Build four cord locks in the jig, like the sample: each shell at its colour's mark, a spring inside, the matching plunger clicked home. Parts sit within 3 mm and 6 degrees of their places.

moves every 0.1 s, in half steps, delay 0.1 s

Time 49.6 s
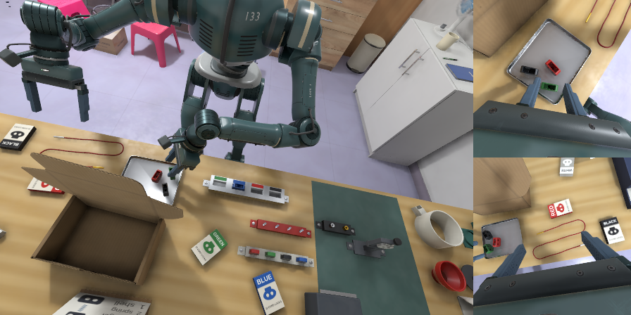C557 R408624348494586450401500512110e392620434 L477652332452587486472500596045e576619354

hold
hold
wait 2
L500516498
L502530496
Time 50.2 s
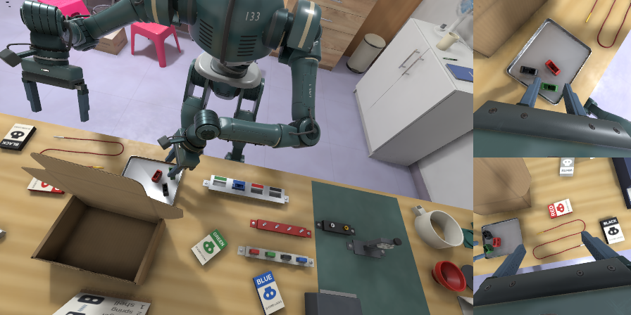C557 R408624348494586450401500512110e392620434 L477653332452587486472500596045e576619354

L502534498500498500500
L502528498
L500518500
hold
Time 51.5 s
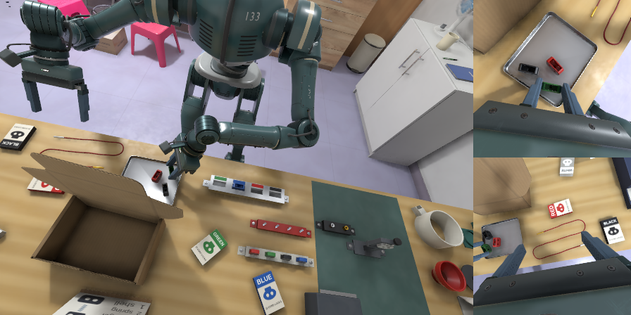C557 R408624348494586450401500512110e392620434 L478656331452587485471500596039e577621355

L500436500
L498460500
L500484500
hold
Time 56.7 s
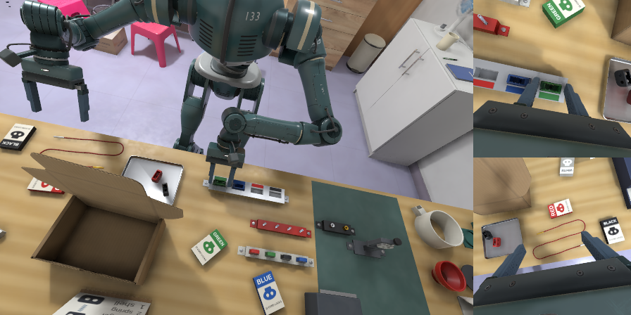C557 R408624348494586450401500512110e392620434 L518657324494587450401500513050e596619358

L474454500500500500503
L460458499500506500500
L462470500500516500500
L468484500500526500500
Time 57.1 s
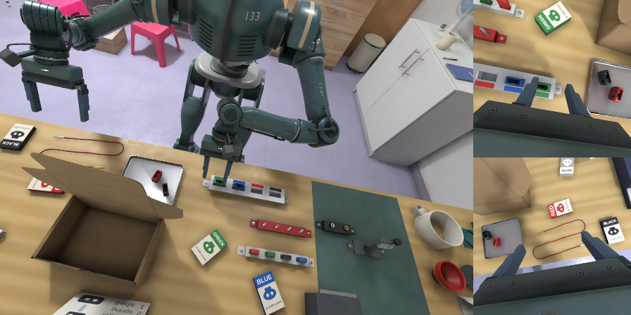C557 R408624348494586450401500512110e392620434 L512649324492587451401500516053e591617355

L470490500500532500500
L468494502500536500500
L468494502500540502500
L468494502500540502500
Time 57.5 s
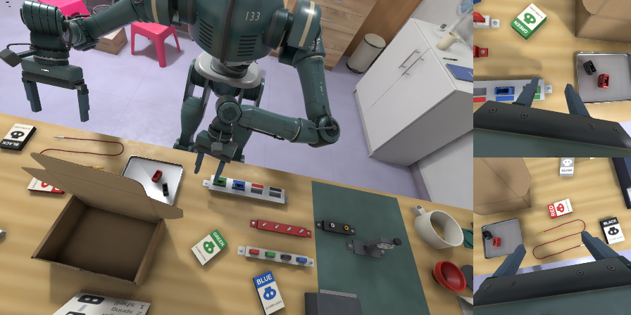C557 R408624348494586450401500512110e392620434 L505647325481587454408500539053e590614354

L466496502500538500500
L462496504500538500500
L462498502500538500500
L464498502500538500500
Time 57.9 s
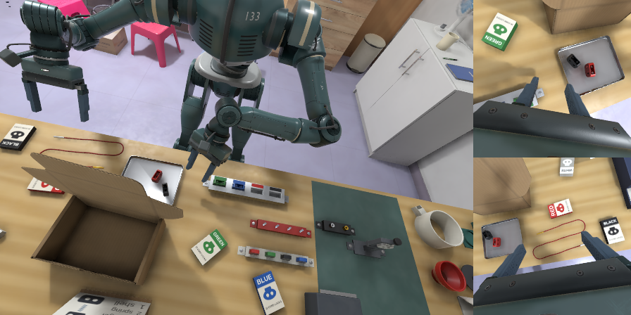C557 R408624348494586450401500512110e392620434 L498646325468586461423500564053e589613353

L466500504500538500500
L466500504500540500500
L468500504500538500500
L468500504500538500500
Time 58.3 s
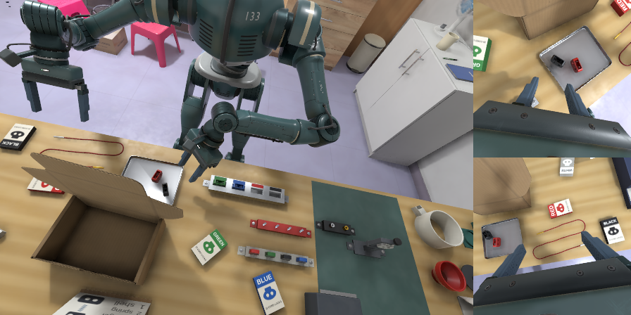C557 R408624348494586450401500512110e392620434 L490646326458586472444500583053e587611352

L470500504502538500500
L468502504502538500500
L466502504500538502500
L464502504500540502500
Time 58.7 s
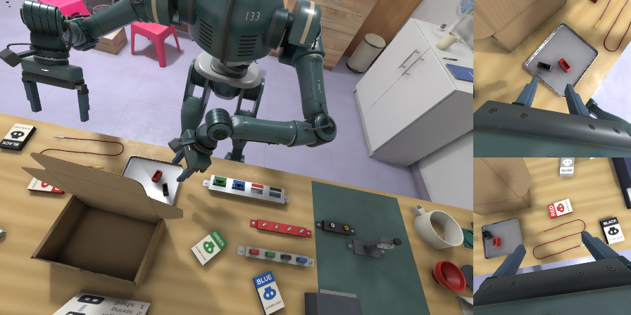C557 R408624348494586450401500512110e392620434 L484646327452586485469500595053e583610351

L464502504500540500500
L466502504500538500500
L470504504500538500500
L474506504500538500500
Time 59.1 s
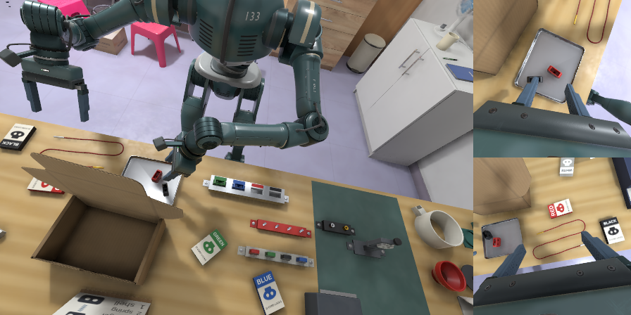C557 R408624348494586450401500512110e392620434 L476647327449586499497500600053e576609350

L474508504500538500500
L476510504498538500500
L478510503498534500500
L480514503500524500500
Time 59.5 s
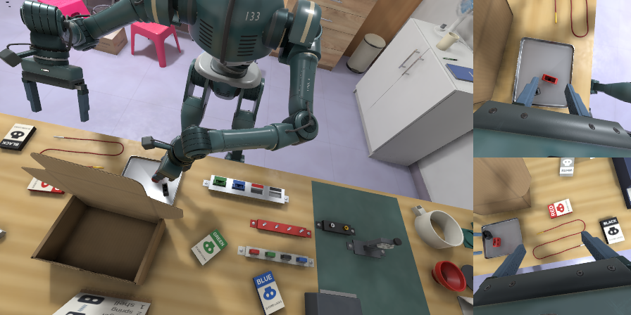C557 R408624348494586450401500512110e392620434 L471649328451586512524500597053e568608350

L480522501500512500500
L482524501
L488514499
hold
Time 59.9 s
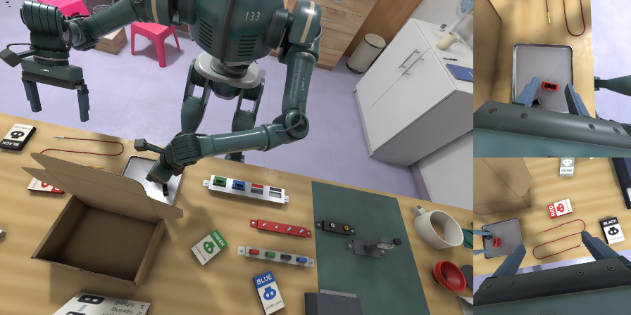C557 R408624348494586450401500512110e392620434 L467653329452586516532500595053e562609350

hold
hold
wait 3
L500516502500504500500
L500530502500506500500
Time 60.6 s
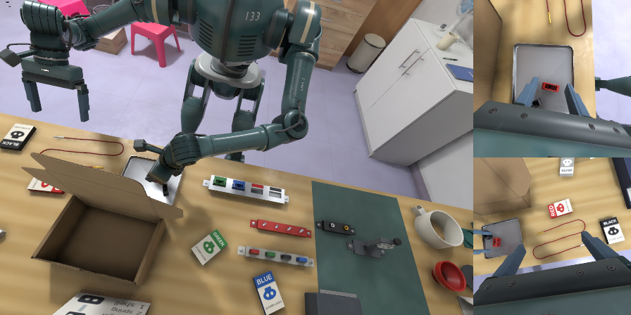C557 R408624348494586450401500512110e392620434 L466653329452586516532500595053e561609351

L498534502
L498528500
L500516500
hold
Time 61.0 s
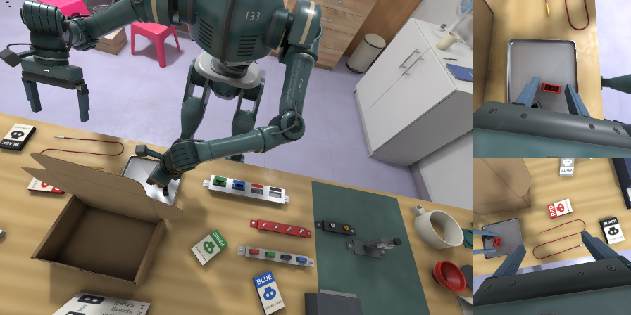C557 R408624348494586450401500512110e392620434 L466659329452586517534500594053e560612352

hold
hold
L500500500500500500460
L500500500500500500460
L500500500500500500460
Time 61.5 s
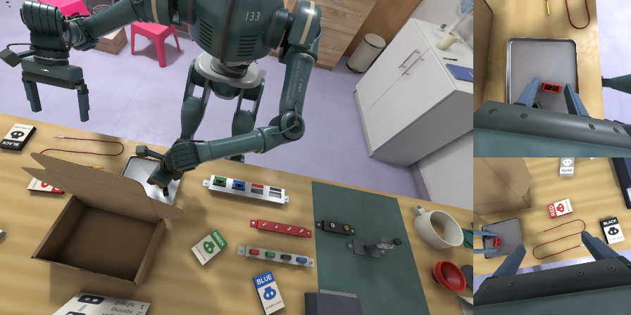C557 R408624348494586450401500512110e392620434 L466660329452586517534500594041e560612352

L500500500500500500460
hold
hold
L500486500
L500458500
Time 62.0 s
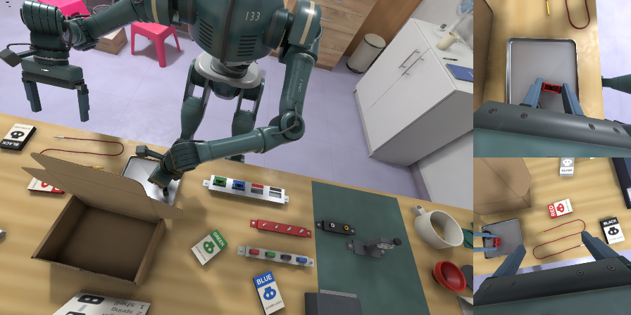C557 R408624348494586450401500512110e392620434 L466659329452586517534500594039e560612352

L500436500
L500430500
L500448500
L500474500
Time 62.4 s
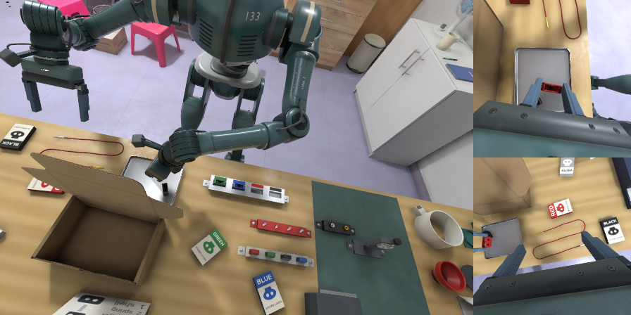C557 R408624348494586450401500512110e392620434 L466646329452586517535500594039e561606349

hold
hold
L516500497500488500500
L534500496500476500500
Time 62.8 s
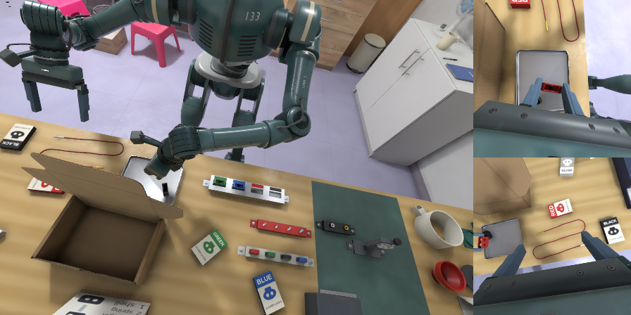C557 R408624348494586450401500512110e392620434 L467645329452586517534500594039e561606349

L551500493500468502500
L555500491500464502500
L559500492502460500500
L559500494502460500500
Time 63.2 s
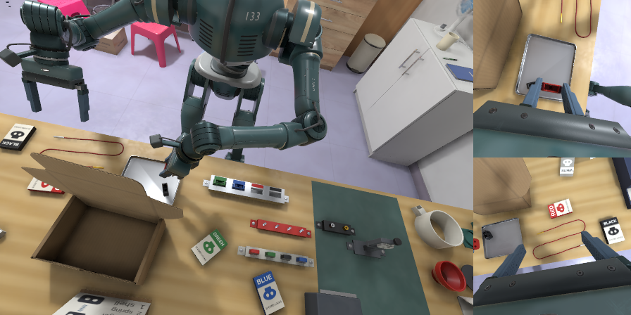C557 R408624348494586450401500512110e392620434 L479645327449586503506500600039e577607349

L559500492500460500500
L559500492500462500500
L559500492500462498500
L561500492500460498500
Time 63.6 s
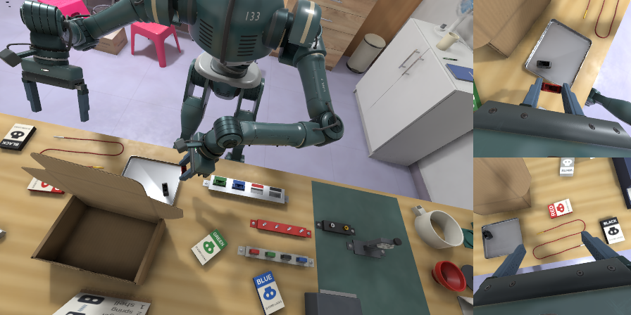C557 R408624348494586450401500512110e392620434 L490645326449586490481500598039e588608351

L561500492500460500500
L561500492500460500500
L561500492500460500500
L561500494500460500500
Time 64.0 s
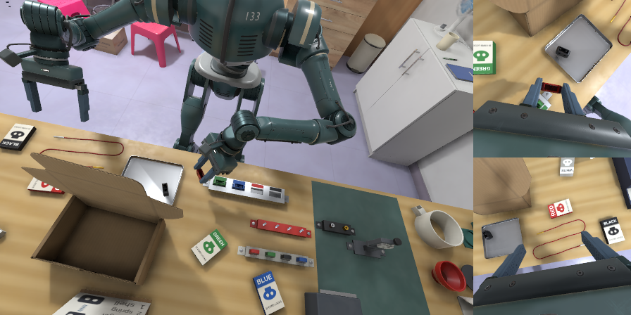C557 R408624348494586450401500512110e392620434 L503645324455586476453500588039e599608354

L561500494500462500500
L561498492500462500500
L563500492500460500500
L563500494500460500500
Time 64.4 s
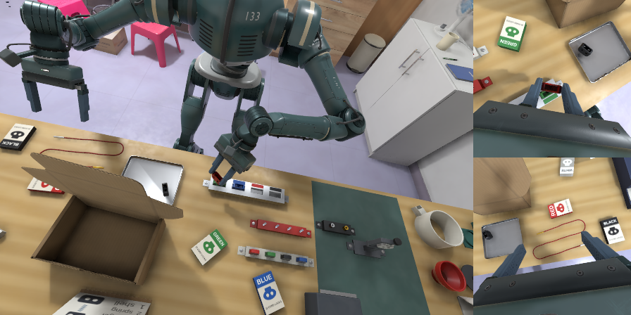C557 R408624348494586450401500512110e392620434 L516644322463586464430500572039e607608358

L563498494500460500500
L563500494500460500500
L565502494500462500500
L566502494502462498500
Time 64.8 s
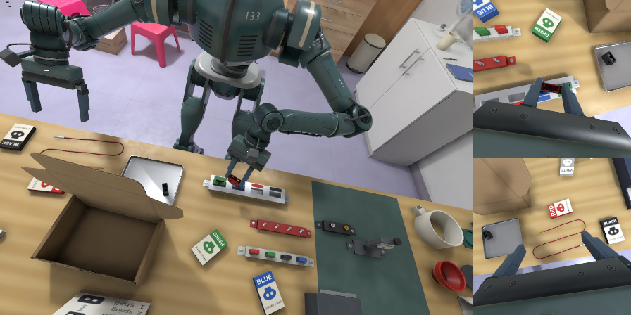C557 R408624348494586450401500512110e392620434 L529645321475586455412500548039e614608363

L565506494502460498500
L558512496500462500500
L552520495498466500500
L546526497500474500500
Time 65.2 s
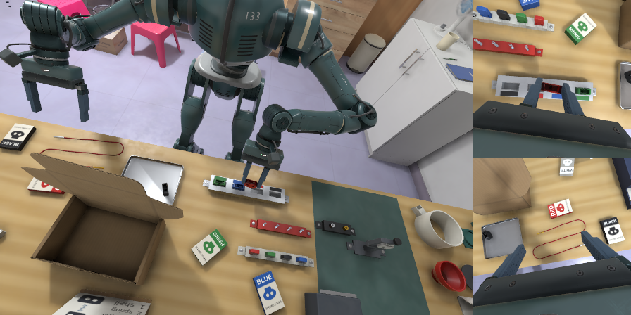C557 R408624348494586450401500512110e392620434 L542646320488586451403499522039e620608367

L536532498500486500500
L526534498
L514522499
hold
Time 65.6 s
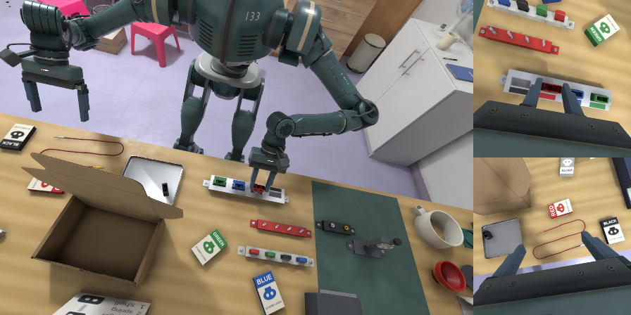C557 R408624348494586450401500512110e392620434 L549653319493586449401500513039e624609371

hold
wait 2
L500502500
hold
hold
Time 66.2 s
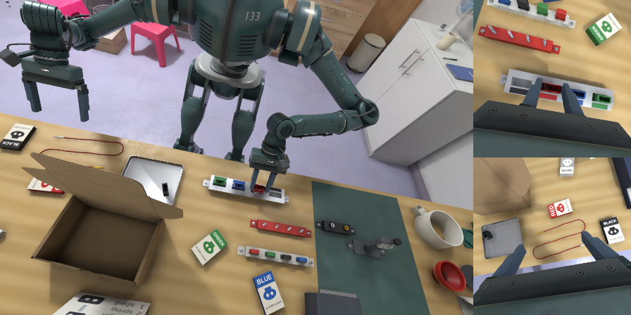C557 R408624348494586450401500512110e392620434 L550653319493586449401500513039e625609372

hold
L500510502
L500522504
L500528504
L500526502
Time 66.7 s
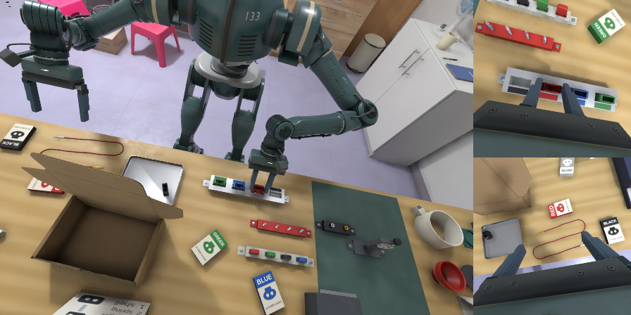C557 R408624348494586450401500512110e392620434 L550657320493586450401500513039e625611373

L500516500
hold
hold
L500500500
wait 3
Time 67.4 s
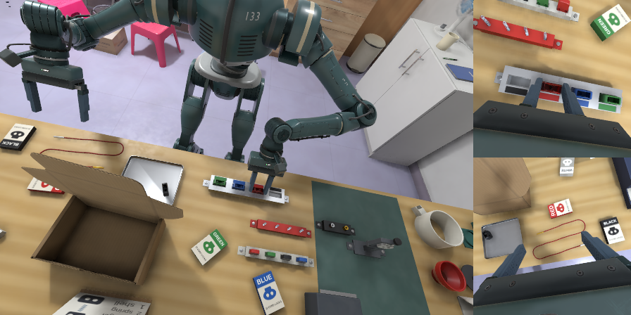C557 R408624348494586450401500512110e392620434 L550659320493586449401500513039e625611373

L500500500500500500511
hold
hold
hold
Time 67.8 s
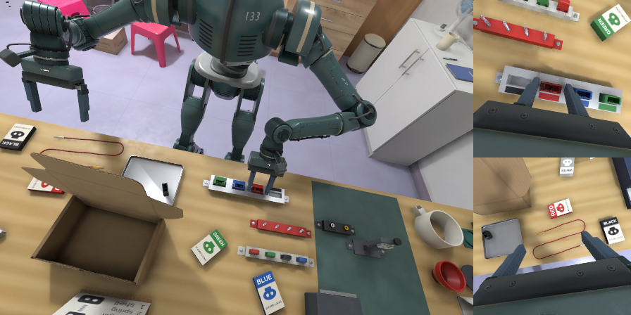C557 R408624348494586450401500512110e392620434 L550659320493586449401500513050e625611373

L500494500
L500478500
L490460499
L466450498500500500503
L444452494500508498500
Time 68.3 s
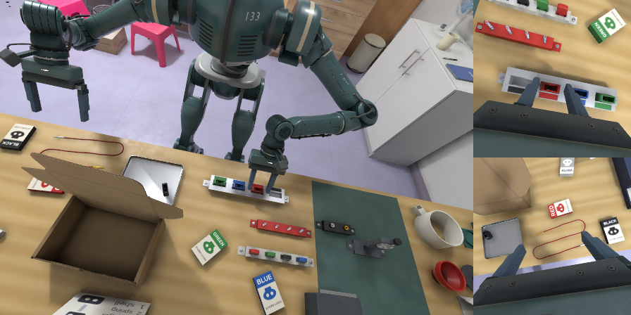C557 R408624348494586450401500512110e392620434 L549654320493586449401500513050e624610372

L432466494500522498500
L426480495500534500500
L420488497500538502500
L418494495500540500500
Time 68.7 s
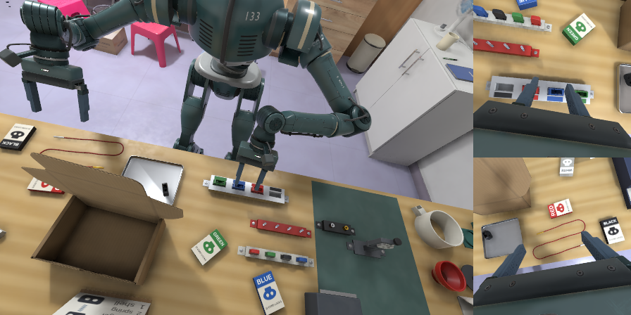C557 R408624348494586450401500512110e392620434 L536647319486586451404500527053e615610364

L418498495500540500500
L420500497500540500500
L420500499500540500500
L420500497500540500500e453494475
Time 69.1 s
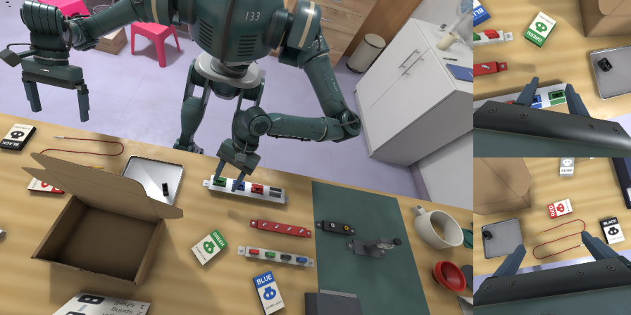C557 R408624348494586450401500512110e392620434 L518646318473586457416500554053e605611359

L422500497500538502500
L424500497500538502500
L424500497500540500500
L422502497500540500500
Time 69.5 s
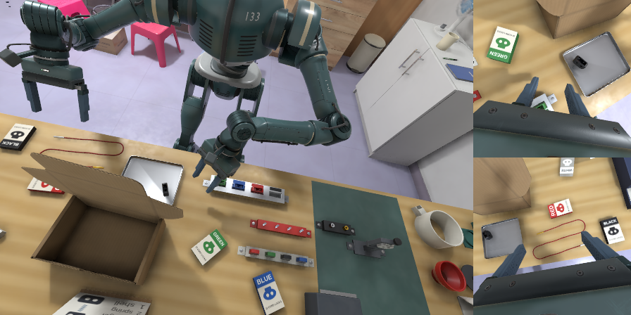C557 R408624348494586450401500512110e392620434 L502646318461586467434500575053e595610354

L418504499500538500500
L420508499500538500500
L428516499500538500500
L442522498500530502500
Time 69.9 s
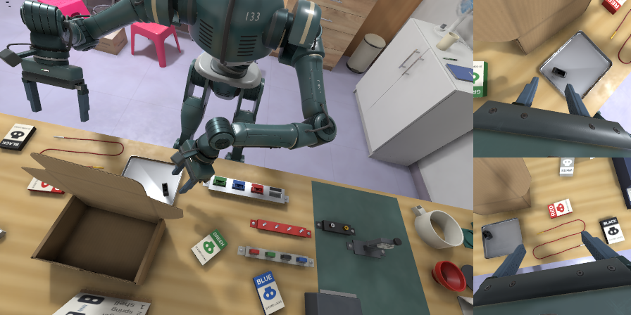C557 R408624348494586450401500512110e392620434 L484647317454586479459500591053e581610350

L458528499500516502500
L474528498
L488518499
hold
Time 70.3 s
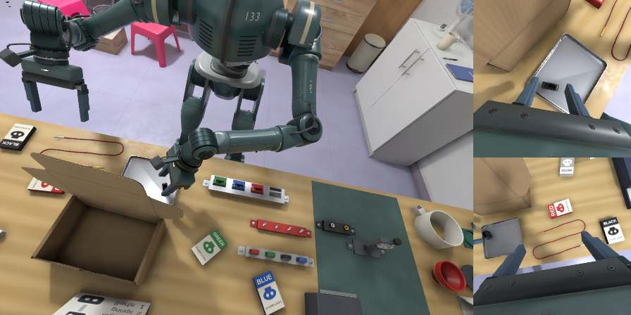C557 R408624348494586450401500512110e392620434 L475653317451586486472500596053e572611350

hold
hold
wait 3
L502512500
L502526500
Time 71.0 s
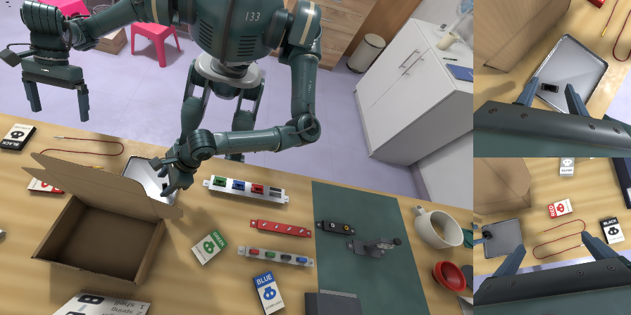C557 R408624348494586450401500512110e392620434 L474653317451586486472500596053e572612351

L502532498
L502528498
L500516500
hold
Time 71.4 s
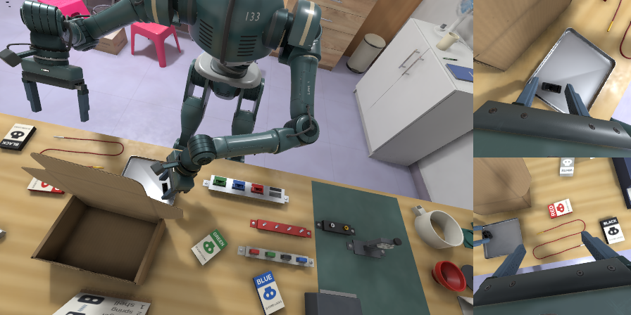C557 R408624348494586450401500512110e392620434 L475659317451586486472500596053e572614352

hold
L500500502500500498460
L500500502500500498460
L500500500500500500460
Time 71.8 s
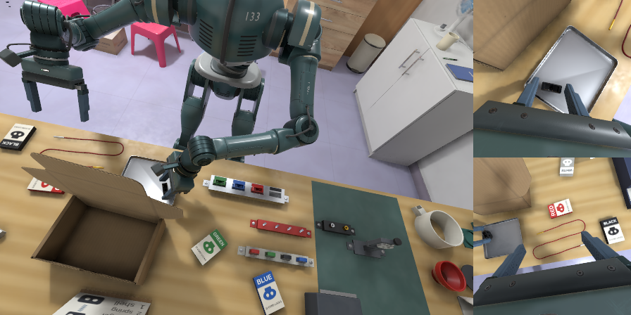C557 R408624348494586450401500512110e392620434 L475659317451586486472500596047e572614352

L500500500500500500460
L500496500
L500472500
L500446500
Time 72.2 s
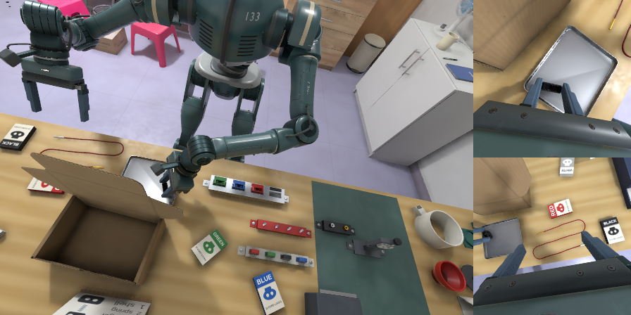C557 R408624348494586450401500512110e392620434 L475659317452586486472500596039e572614352

L500432498
L500436498
L500460500
L500486500
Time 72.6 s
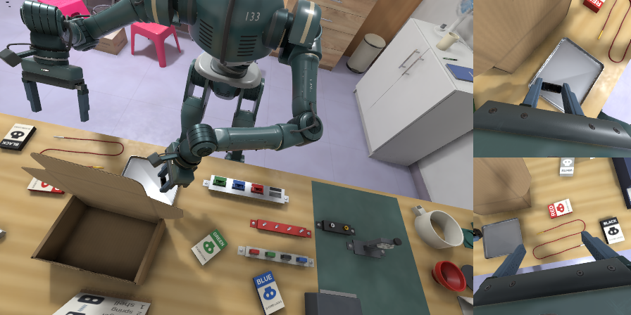C557 R408624348494586450401500512110e392620434 L475647317451586486472500596039e572608349

hold
hold
L518500499500492500500
L540500501500484500500
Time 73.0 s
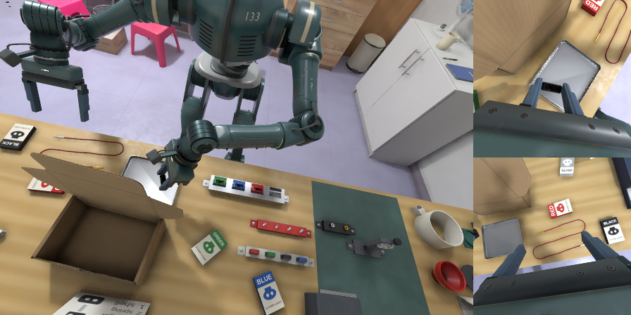C557 R408624348494586450401500512110e392620434 L475645317451586486471500596039e572608349

L568500500500474502500
L586498499500468500500
L596498498500464500500
L600500500500462500500
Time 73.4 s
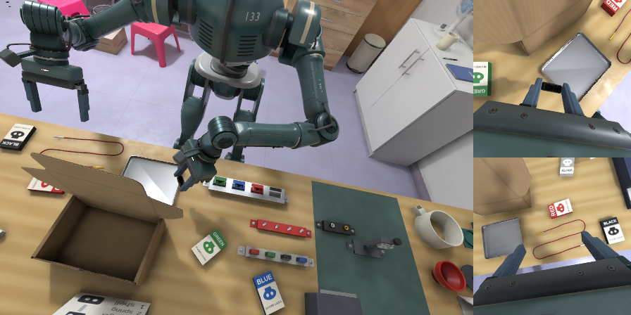C557 R408624348494586450401500512110e392620434 L490645317455586476453500588039e584609350

L600500500500460500500
L600500500500462500500
L600500500500462500500
L602500500502462498500
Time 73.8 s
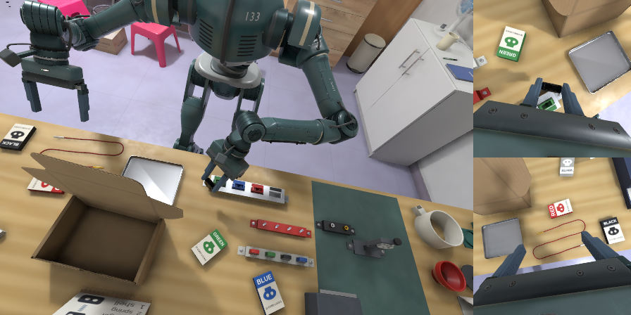C557 R408624348494586450401500512110e392620434 L512644317463586464430500571039e601609356

L602500500502462498500
L602498500500462500500
L602498500500462500500
L602500500500460500500
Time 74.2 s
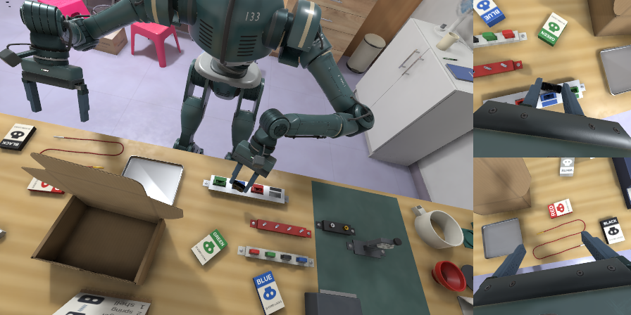C557 R408624348494586450401500512110e392620434 L534644317475586455413500549039e616608364

L604504501500460498500e559476546
L602508502500464498500
L592518502500468500500
L576532501500472500500
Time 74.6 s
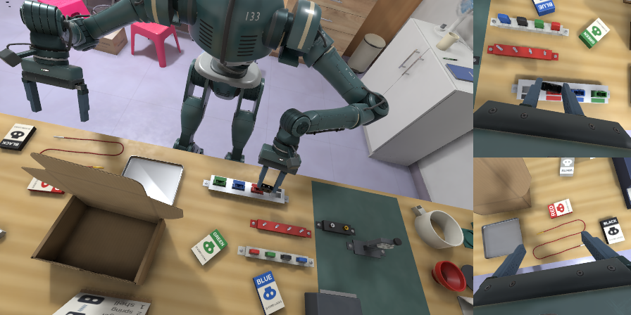C557 R408624348494586450401500512110e392620434 L555645317488586450403500523039e629603374

L552538501500484500500
L530536502500494500500
L514522501
hold
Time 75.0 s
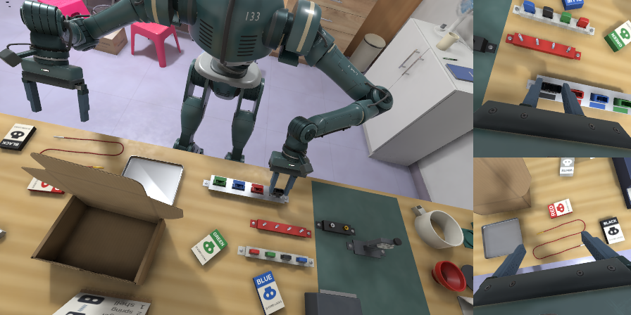C557 R408624348494586450401500512110e392620434 L565653317493586449401500513039e635602381

hold
L500500500
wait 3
L500512502
L502524504
L502530504
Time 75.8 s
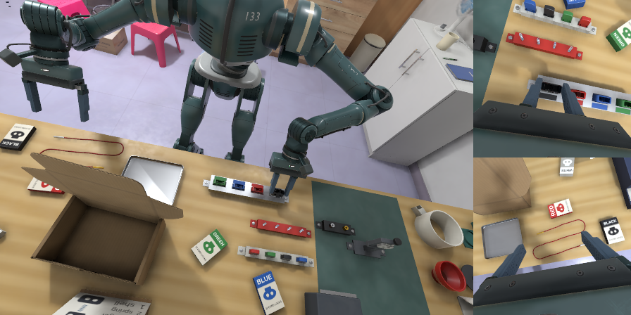C557 R408624348494586450401500512110e392620434 L566654317493586449401500513039e635603382

L500526502
L500522500
hold
hold
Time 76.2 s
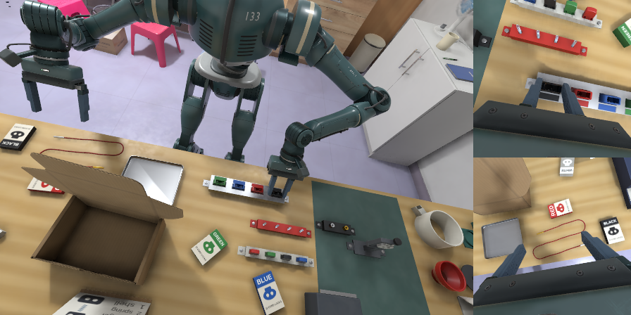C557 R408624348494586450401500512110e392620434 L566659318493586449401500513039e635604382

L500500500500500500500
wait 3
L500500500500500500511
hold
hold
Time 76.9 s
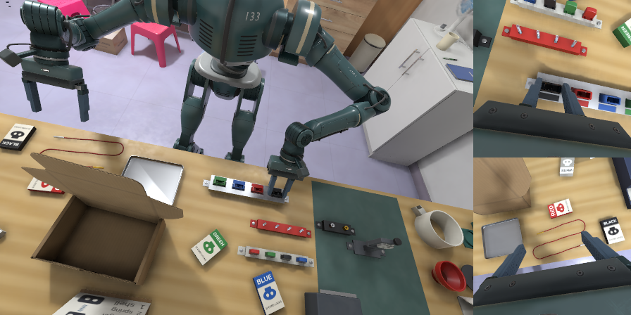C557 R408624348494586450401500512110e392620434 L566659318493586449401500513048e635604382

hold
L500492500
L500476500502500500500
L507458490502500500468
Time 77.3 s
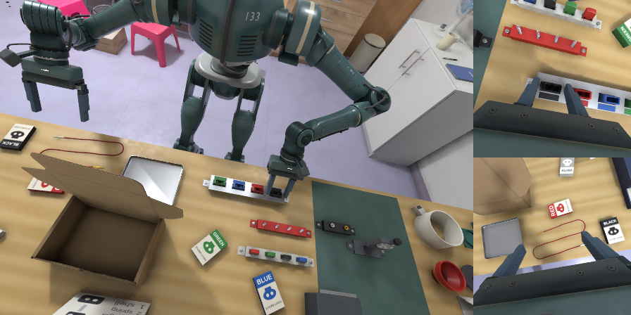C557 R408624348494586450401500512110e392620434 L566658318493586449401500513050e635604382

L524446465
L542448437
L555464417
L560488410502500498500
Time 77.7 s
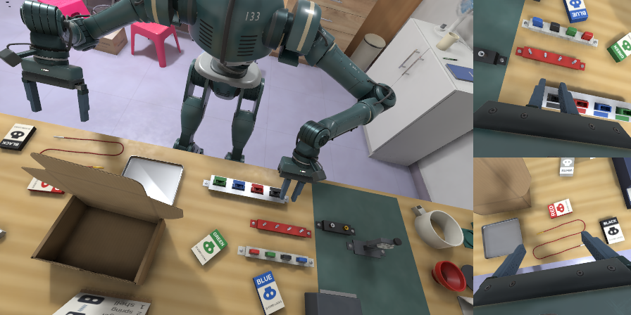C557 R408624348494586450401500512110e392620434 L573646306493586450401500513018e636600381

L558512413
L549528427
L533536452
L518534475
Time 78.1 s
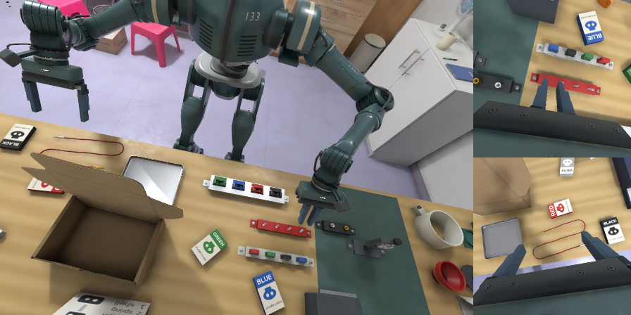C557 R408624348494586450401500512110e392620434 L583650292494587451401500513018e633601378

L504520492
hold
hold
hold
